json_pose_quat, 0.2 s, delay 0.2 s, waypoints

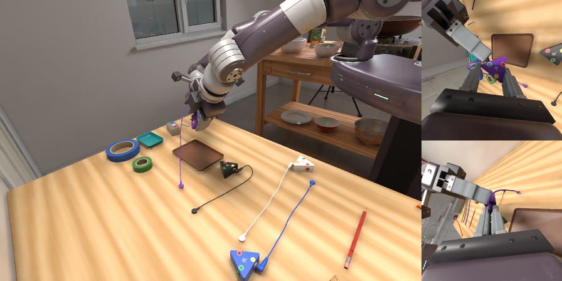R 627 -50 153, 10 95 -31, 73 -28 -63, 8. L 640 -7 161, 31 -56 -77, -25 73 -63, 48. Camera 659 563 428, -8 -85 -52, -99 14 -7
{"right": {"position": [0.627, -0.050, 0.153], "rotation": [0.522, -0.754, -0.295, -0.269], "gripper": 0.008}, "left": {"position": [0.640, -0.007, 0.161], "rotation": [0.108, -0.174, 0.925, -0.321], "gripper": 0.048}}

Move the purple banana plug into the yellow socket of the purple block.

{"right": {"position": [0.619, -0.069, 0.153], "rotation": [0.522, -0.753, -0.296, -0.269], "gripper": 0.000}, "left": {"position": [0.640, -0.005, 0.162], "rotation": [0.108, -0.177, 0.924, -0.321], "gripper": 0.038}}
